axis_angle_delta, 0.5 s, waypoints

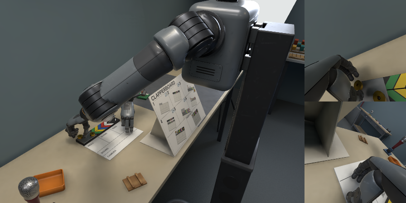R 427 -14 20, 0 0 -100, -50 87 0, 34, tips 17 21 123, 26 72 124, 6 72 124, -13 40 66. L 579 190 42, -1 0 -100, -94 -34 1, 34, tips 17 -22 123, 26 -72 124, 6 -72 124, -13 -40 66. Base. Camera -114 779 711, 41 -77 -49, -87 -49 4

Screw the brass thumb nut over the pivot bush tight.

right position: -0.1 -0.2 -0.6; rotation: 0.68 0.72 -0.12 0.6; gripper: 3.6; thumb: 0.0 -0.1 0.1; index: 0.0 0.1 0.1; middle: 0.0 0.0 0.0; ring: 0.0 0.0 0.0
left position: 0.2 0.0 -0.3; rotation: 0.01 0.00 1.00 61.5; gripper: 3.4; thumb: 0.0 0.1 0.0; index: 0.0 0.1 0.0; middle: 0.0 -0.1 0.0; ring: 0.0 0.0 0.0
base: 0.0 0.0 0.0
